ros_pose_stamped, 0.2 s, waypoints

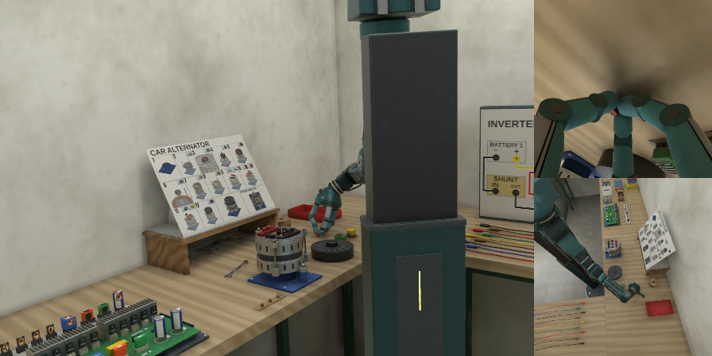R 442 146 21, -29 34 -89, -52 -84 -16, 4, tips 0 -14 152, 3 2 151, -11 6 152. Base. Camera -1363 409 552, 98 -5 -18, -6 -100 -6
pose: {position: {x: 0.4423, y: 0.1457, z: 0.0207}, orientation: {x: -0.941, y: 0.247, z: 0.189, w: 0.133}}
gripper: {position: 0.0036}
thumb: {thumb_x: 0.0000, thumb_y: -0.0139, thumb_z: 0.1521}
index: {index_x: 0.0030, index_y: 0.0018, index_z: 0.1506}
middle: {middle_x: -0.0111, middle_y: 0.0064, middle_z: 0.1520}
base: {forward: 0.0000, left: 0.0000, turn_left: 0.000}

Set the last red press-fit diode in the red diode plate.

pose: {position: {x: 0.4420, y: 0.1452, z: 0.0182}, orientation: {x: -0.940, y: 0.245, z: 0.188, w: 0.146}}
gripper: {position: 0.0000}
thumb: {thumb_x: 0.0000, thumb_y: -0.0121, thumb_z: 0.1512}
index: {index_x: 0.0029, index_y: 0.0015, index_z: 0.1502}
middle: {middle_x: -0.0075, middle_y: 0.0034, middle_z: 0.1499}
